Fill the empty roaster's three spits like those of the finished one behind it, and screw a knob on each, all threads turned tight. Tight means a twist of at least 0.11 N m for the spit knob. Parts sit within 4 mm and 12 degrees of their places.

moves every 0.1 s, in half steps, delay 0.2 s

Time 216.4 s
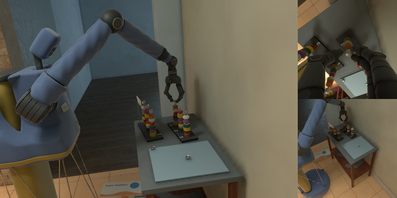C518 R533636655500600500593500462022t500477676i515521678m485522678e454498580

R498498500500514500500i500496500m500501500
R498500502500556500500t500499500i500496500m500501500
R498500502500592500500t500501500i500500499m500499500
R498498500500604500500t500505499i500498499m500495499
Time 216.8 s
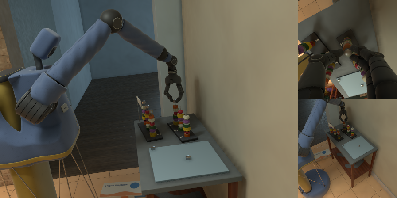C518 R533636655500600500593500463018t500478676i515517678m485519678e454498579

R498498500500608500500t500509497i500495498m500492498
R498498502500608500500t500511496i500493498m500490497
R498498500500606498500i500493497
R496500500500608498500t500510496i500492497
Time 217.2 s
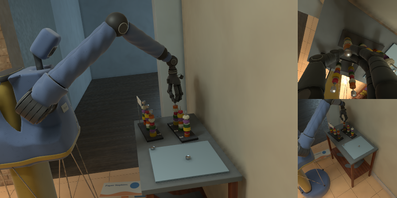C518 R534636656500600500542500409015t500480676i515515677m485519678e462503573

R496500500500608500500
R496500502500606500500i500493498
R496500502500608500500
R496500502500608500500
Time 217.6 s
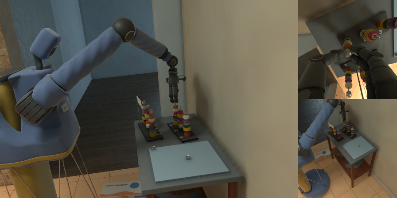C518 R534636655500600500462500407014t500480676i515514677m485518678e470510567

R496500502500606498500
R496500502500604498500e527542490
R496500502500604500500
R496500502500602500500
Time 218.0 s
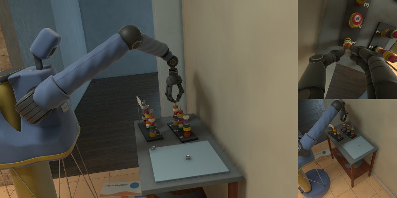C518 R534635655500600500406500465013t500480676i515514677m485518678e477519562

R496500502500602498500
R496500502500600498500e518538495
R496500502500598500500
R496502502500598500500
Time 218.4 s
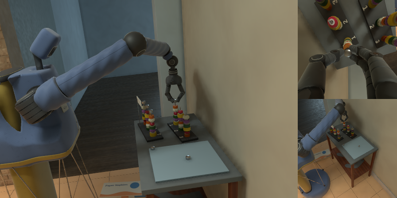C518 R534635654500600500409500542013t500480676i515514677m485518678e482527558

R496500502500596498500
R496500500500596498500e512530497
R496500500500598500500
R496500502500596500500
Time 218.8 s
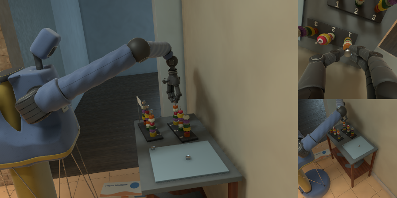C518 R534635654500600500463500593013t500480676i515514677m485518678e486535556

R496502502500596498500e508522505
R496500502500592498500
R496500500500592500500
R496500500500594500500
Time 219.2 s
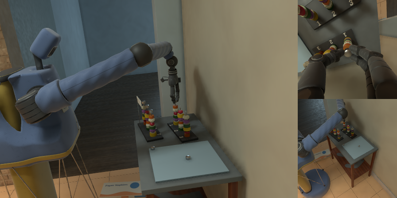C518 R533635655500600500536500593013t500481676i515514677m485518678e488539555

R496500502500594498500
R496500502500592498500
R496500500500570500500
R496500500498532500500
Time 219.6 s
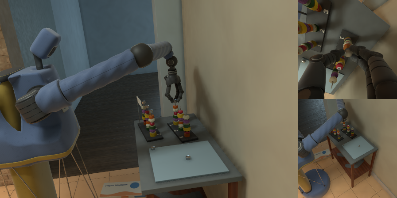C518 R533635655500600501589499546013t500481676i515514677m485519678e488540555

R496500498498508500500
hold
hold
R496500498500502500500t500505499i500496499m500495499e496492506
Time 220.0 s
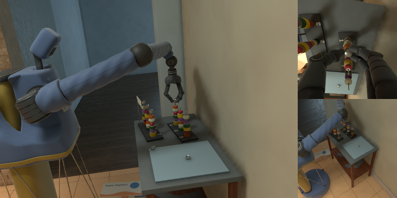C518 R533635655500600500599500515013t500481676i515515677m485519678e488540556

R496500498500504500500t500499500i500499500m500499500e493488508
R496502498500500500500t500499500i500502500m500501500e497496508
R498502498500488500500t500497500i500503500m500503500
R498502496498454502500t500496500i500504500m500504500
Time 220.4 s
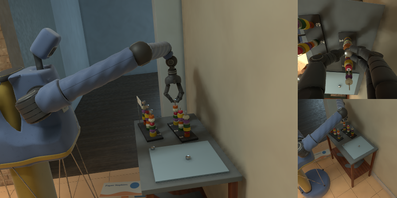C518 R533635655500600500599500513015t500480676i515515678m485519678e487538556

R498500496498418502500t500495500i500508500m500505499
R498498498500404500500i500508500e489476507
R498498500500402500500i500507500m500502500
R498496500500402500500i500502501
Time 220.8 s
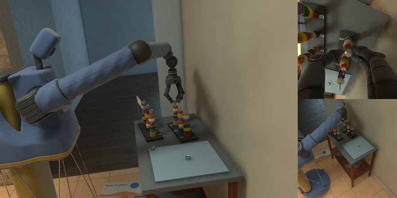C518 R533636654500600500589500545024t500476676i515521678m485523678e486536556

R500498500498402500500e485472515
R502498500498402500500
R500496502500400502500t500499501i500499500e481470519
R500496502500398502500
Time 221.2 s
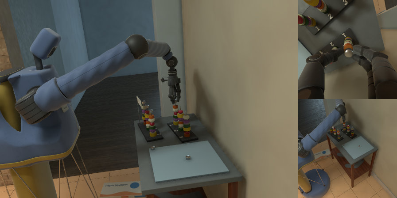C518 R533636654500600500534500594029t500474676i515526678m485526678e483528557

R500496502500400500500
R500496502500398500500e477468520
R500498502500396500500
R500496504500394500500
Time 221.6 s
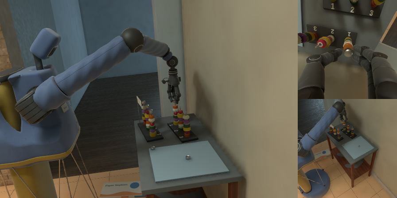C518 R534636654500600500458500591030t500473677i515526678m485526678e478521560

R500496504500394500500e472468528
R500498502500392500500
R498496502500392500500
R498496504500394500500
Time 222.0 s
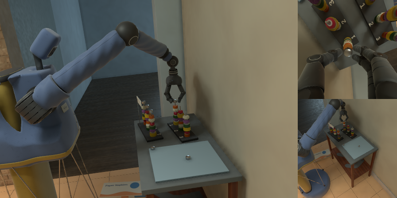C518 R534636655500600500405500532030t500473677i515526678m485526678e471512565

R498496504500396500500e468472534
R496498504500394500500
R496496502500394498500
R496498502500394500500
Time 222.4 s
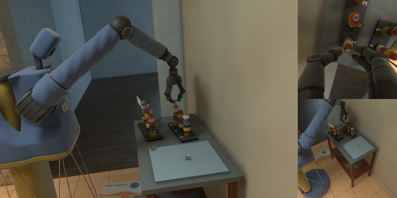C518 R534636655499600500413499451030t500473677i515526678m485526678e464505572

R498496502500400500500
R496498502500406500500
R496496500500408500500e489498513
R496498500500408500500e502506502
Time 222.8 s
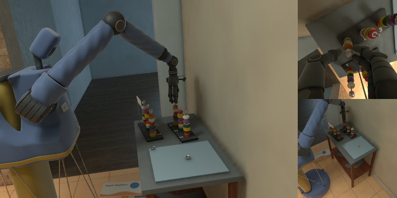C518 R534636656500600500475500403030t500473677i515526678m485526678e456499579

R498496500500408500500e506508498
R496496500500408500500e506506498
R496498500498408500500t500506500i500494500m500495500e506506500
R496498498498406500500e506506502
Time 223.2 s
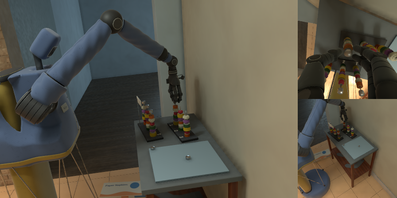C518 R533636655500600500545500411030t500473677i515526678m485526678e454498580

R496498500498414502500t500506500i500494500m500495500e504506500
R498496500500448500500t500506500i500494500m500495500
R498498500500482500500t500501500i500494500m500495500
Ri500494500m500498500
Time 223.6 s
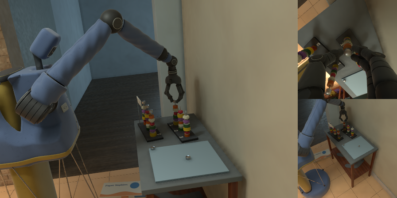C518 R533636655500600500592500460020t500478677i515520678m485521678e454498580

R498498500500508500500t500504498i500499499
R498498500500548500500t500509497i500497498m500496498
R498498502500588500500t500513496i500494497m500492497
R500498502502604500500t500511496
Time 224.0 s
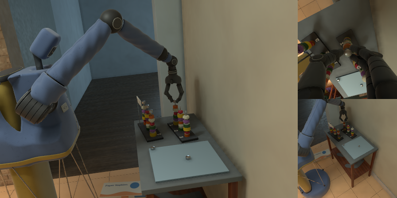C518 R533636655500600500594500466016t500479677i515516679m485519679e454498580

R500498500502606498500t500511496i500492497m500491497
R500500500500606498500t500512496i500491497m500490497
R500498500500608500500t500513495m500490496
R498500500500608500500
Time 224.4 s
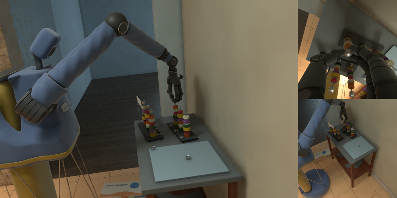C518 R533636656500600501546501411014t500481677i515516678m485518678e461502573

R498500500500606500500
R498498500500606500500
R498500500500606500500
R496500500500606500500
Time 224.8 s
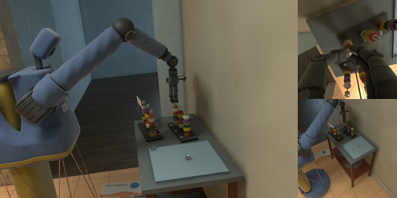C518 R534636655500600500466500406013t500481677i515516678m485518678e470510567

R496500500500606500500
R496500500500606500500
R496500500500602500500e522540496
R496500500500600500500
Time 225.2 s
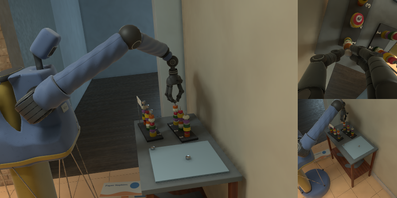C518 R534636655500600501408500462013t500481677i515516678m485518678e477519561

R496500500500602500500
R496500500500600500500
R496500500500598500500
R496500502500598500500e514532503
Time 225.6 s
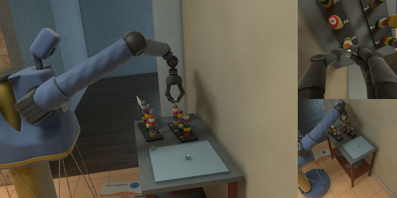C518 R534636654500600501408500539013t500481677i515516678m485518678e482527558

R496500502500596500500
R494500502500596498500
R496500502500598498500
R496502502500596500500
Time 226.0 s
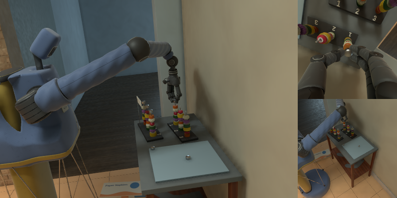C518 R534636654500600501460499591013t500482677i515516678m485518678e485534556

R496500502500594500500e505520508
R496500502500594500500e501508508
R496500502500592498500
R496500502500592498500
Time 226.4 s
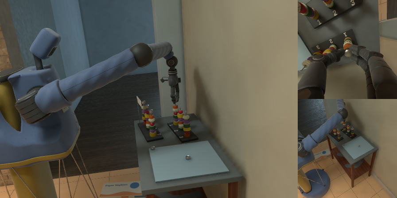C518 R533636654500600501533500595013t500482677i515516678m485519678e488540555

R498500502500592500500
R498500502500592500500
R498500500500578498500
R498500500500542498500
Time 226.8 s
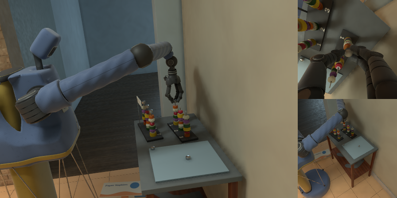C518 R533636655500600500586500550013t500482677i515516678m485519678e488541555

hold
hold
R498500498498502500500t500510496m500491497e493488510
R498500498498504500500t500504499i500496499m500496499e491484509
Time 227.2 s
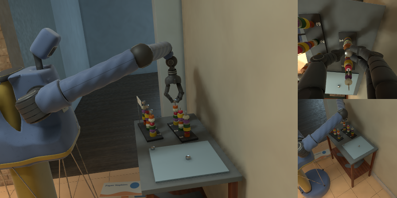C518 R533636655500600500599500515013t500482677i515516678m485519678e488541555

R498500498500500500500t500499500i500501500m500501500e498496506
R498502498500488500500t500498500i500502500m500502500e498498504
R498502496500454500500t500497500i500503500m500503500
R498500496498418500500t500496500i500504500m500504500
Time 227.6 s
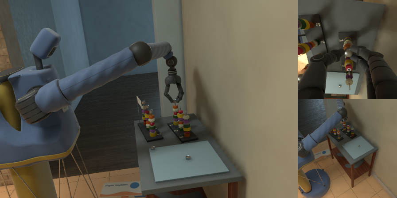C518 R533636655500600500599500513015t500481677i515517678m485519678e487538556

R500498498498402500500t500494500i500507500m500506500e487474511
R498496502500400502500i500506500m500503500
R498496500500402502500i500504500
R500498500500404500500i500501500e485472513
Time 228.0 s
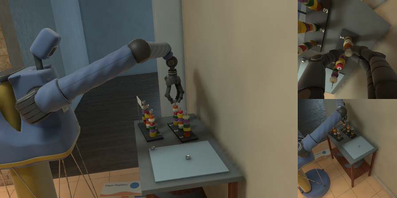C518 R533636654500600500579500561025t500476677i515522678m485524678e485534556

R502498500500402500500
R500496500500400500500i500499500
R500496502500400500500t500501500e479468521
R500496502498400500500
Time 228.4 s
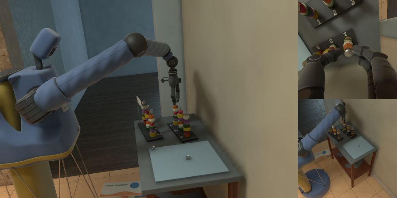C518 R534636654500600500515500599030t500473677i515526678m485525678e482527558

R500496502498398500500
R500496502500396500500
R500498504500394500500e474468524
R500498504500394500500
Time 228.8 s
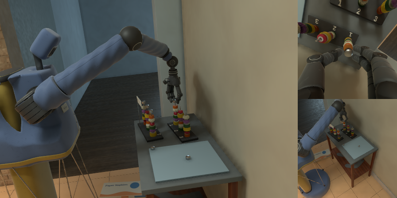C518 R534636654500600500441500580029t500474677i515525678m485525678e476519562

R498496504500394500500
R498496504500392500500e470470530
R498496504500394500500
R498496502500394500500
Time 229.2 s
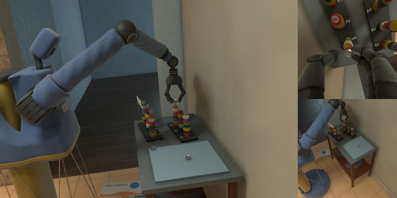C518 R534636655500600500401500511029t500474677i515525678m485525678e470511566

R498498502500394500500
R498496502500394500500e465478536
R496496502500394500500
R496496502500400500500
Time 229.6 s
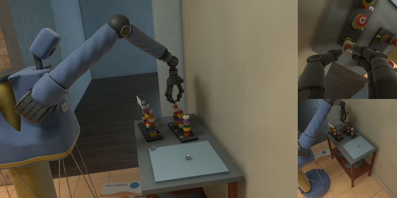C518 R534636655500600500424500435029t500474677i515525678m485525678e462504573

R496498502500406500500
R496498500500408500500e493498512
R496498500500408500500e506504500
R498496500500408500500e508506499
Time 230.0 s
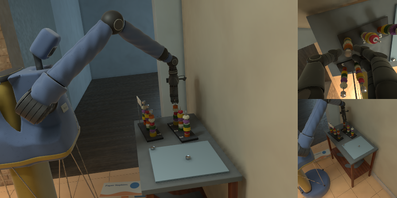C518 R534636655500600500493500400029t500474677i515525678m485525678e454499580

R496496500500408500500e506508500
R496496500498408500500t500506500i500494500m500495500e504506500
R496496500498408500500e506506500
R496498500500414500500t500506500i500494500m500495500e506506500
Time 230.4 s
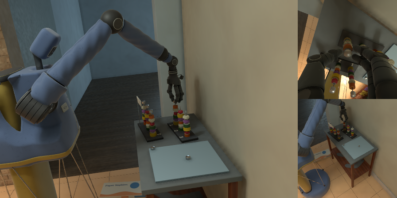C518 R534636655500600500560500420029t500474677i515525678m485525678e454498580

R496500498500446500500t500501500i500494500m500495500
R498498498t500500499i500494500m500495500
Ri500494500m500499500
R498498500500508500500t500505498i500498499m500498499
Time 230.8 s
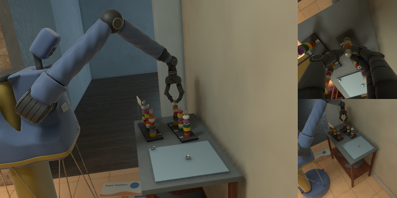C518 R533636655500600500594500466018t500479677i515518678m485520678e454497580

R498498502500546500500t500510497i500496498m500496498
R498498502500588500500t500512497i500495497m500494498
R500498500500604500500t500510497i500494497m500493498
R500498500500606500500t500510496i500492497m500492497
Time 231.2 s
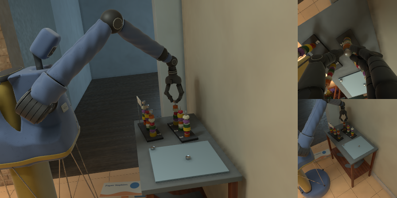C518 R533636655500600500588500453015t500479677i515516678m485518678e455498579

R500498500500608498500t500511496i500492497m500491497
R500498500500606498500t500512496i500492497
R500500500500606498500
R500498500500608500500
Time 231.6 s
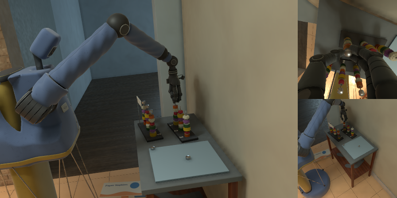C518 R534636655500600500526500404014t500480677i515515678m485518678e463504572

R498500500500606500500
R498500500500606498500
R498500500500606498500
R498500500500606500500
